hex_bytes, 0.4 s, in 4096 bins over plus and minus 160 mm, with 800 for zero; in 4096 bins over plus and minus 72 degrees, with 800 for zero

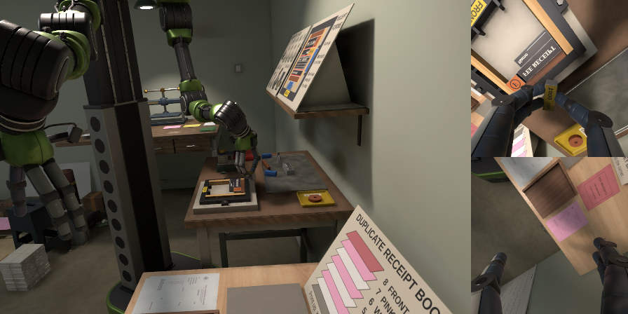R -312 200 424, 0 100 0, 86 0 -50, 126, tips 0 -75 146, 12 74 147, -12 74 147. L 23 376 1057, 3 100 -1, 74 -2 67, 13, tips 0 16 145, 12 -14 147, -12 -15 146. Base. Camera 473, -2 29 96, 100 7 0

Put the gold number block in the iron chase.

8008008008008008000008008008008008008008008008008DF48880D84D804B28FF1800800800800800800800800800800800800
